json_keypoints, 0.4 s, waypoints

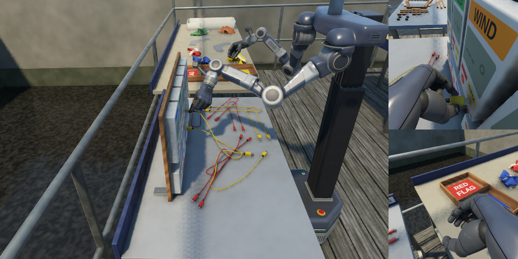R 456 -465 247, 49 37 -79, 64 -77 4, 26, tips 15 26 124, 21 67 126, 4 67 125, -12 68 122, -28 70 109. L 702 232 209, 61 5 -79, 13 -99 3, 3, tips 10 -34 124, 17 -60 125, 7 -45 63, -10 -43 56, -22 -42 51. Base. Camera 624 1380 809, 5 -85 -53, -100 -4 -3
{"right": {"points": [396.7, -509.1, 341.8, 441.1, -447.1, 246.4, 470.4, -482.4, 248.1], "thumb": [15.1, 26.3, 124.5], "index": [21.0, 66.9, 125.7], "middle": [4.0, 67.4, 125.2], "ring": [-12.4, 67.7, 121.7], "little": [-28.0, 70.4, 109.0]}, "left": {"points": [628.6, 225.9, 304.5, 703.1, 220.7, 209.8, 700.2, 243.5, 209.1], "thumb": [9.9, -34.3, 124.0], "index": [17.0, -59.6, 125.5], "middle": [6.7, -44.8, 62.8], "ring": [-9.8, -42.6, 55.8], "little": [-22.1, -41.7, 50.8]}, "base": [0.0, 0.0, 0.000]}

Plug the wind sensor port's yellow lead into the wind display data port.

{"right": {"points": [397.1, -509.4, 341.4, 441.7, -447.6, 246.0, 470.8, -482.6, 247.7], "thumb": [15.1, 25.8, 124.4], "index": [20.9, 66.5, 125.5], "middle": [4.1, 67.8, 125.0], "ring": [-12.5, 67.6, 121.8], "little": [-27.9, 70.8, 108.9]}, "left": {"points": [619.5, 225.9, 304.7, 693.9, 221.9, 210.1, 691.5, 241.7, 209.5], "thumb": [15.2, -48.1, 119.9], "index": [18.6, -45.0, 120.1], "middle": [6.6, -44.6, 62.6], "ring": [-9.9, -42.2, 56.0], "little": [-21.6, -41.1, 51.5]}, "base": [0.2, 0.0, 0.000]}
